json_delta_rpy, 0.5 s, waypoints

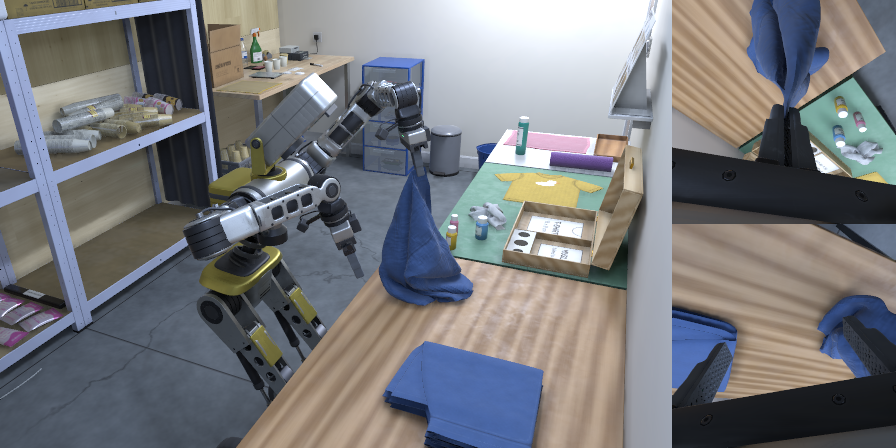R 384 -177 208, 27 19 -94, -54 84 2, 110. L 454 101 353, 21 6 -97, -55 83 -7, 3. Base. Camera 879 -1282 893, -40 81 -44, 90 43 -3

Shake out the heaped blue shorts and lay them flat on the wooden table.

{"right": {"position": {"x": 0.6, "y": -9.5, "z": -2.5}, "rotation": {"roll": 1.4, "pitch": -2.9, "yaw": 3.5}}, "left": {"position": {"x": 15.9, "y": -8.9, "z": 52.4}, "rotation": {"roll": 3.7, "pitch": -2.8, "yaw": -17.1}, "grip": 0.01}}
